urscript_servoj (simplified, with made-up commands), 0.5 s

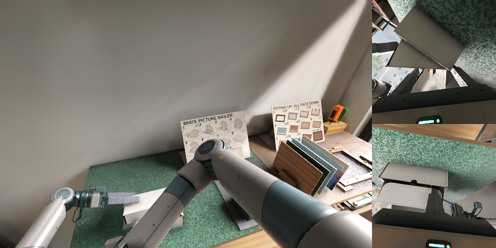R joints 74 1 -117 117 25 -101 125, 512 61 106, 71 -1 -71, 1 100 -1, 0. L joints 33 22 -30 70 102 -74 -39, 642 58 97, 0 -94 -34, 72 23 -65, 100. Torso joints 835. Base. Camera 141 -25 762, 81 -25 -53, -29 -96 0
right: servoj([1.2884, 0.0220, -2.0468, 2.0381, 0.4433, -1.7671, 2.1889])
right: rq_move(255)
left: servoj([0.5702, 0.3835, -0.5173, 1.2185, 1.7745, -1.2898, -0.6775])
left: rq_move(55)
set_torso([0.835])
set_base([0.000, 0.000, 0.0000])

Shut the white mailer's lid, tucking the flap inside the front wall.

right: servoj([1.2773, 0.0163, -2.0672, 2.0294, 0.4323, -1.7608, 2.2047])
right: rq_move(254)
left: servoj([0.5453, 0.3876, -0.5042, 1.2380, 1.7629, -1.2920, -0.8539])
set_base([0.000, 0.000, -0.0002])
